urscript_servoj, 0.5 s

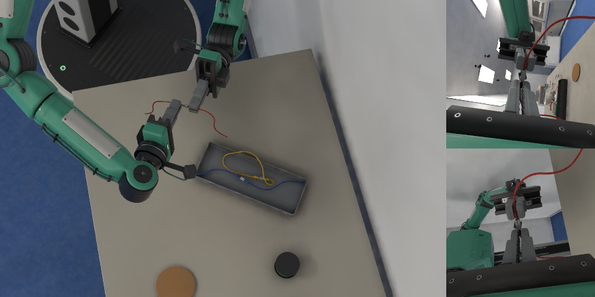R joints 30 53 -30 63 134 -105 158, 532 -415 203, -21 96 -20, 18 -16 -97, 4. L joints 56 -15 -99 47 50 33 95, 567 -389 206, 21 -96 19, 18 -15 -97, 4. Torso joints 820. Camera 947 -979 1703, -17 33 -93, 84 54 4
servoj([0.5243, 0.9165, -0.5301, 1.0959, 2.3419, -1.8273, 2.7626]) # right
rq_move(245) # right
servoj([0.9742, -0.2624, -1.7342, 0.8206, 0.8745, 0.5797, 1.6549]) # left
rq_move(245) # left
set_torso([0.820])

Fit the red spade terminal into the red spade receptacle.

servoj([0.5470, 0.9007, -0.5339, 1.0753, 2.3338, -1.8264, 2.7680]) # right
rq_move(255) # right
servoj([0.9750, -0.2640, -1.7393, 0.8223, 0.8713, 0.5819, 1.6599]) # left
rq_move(254) # left
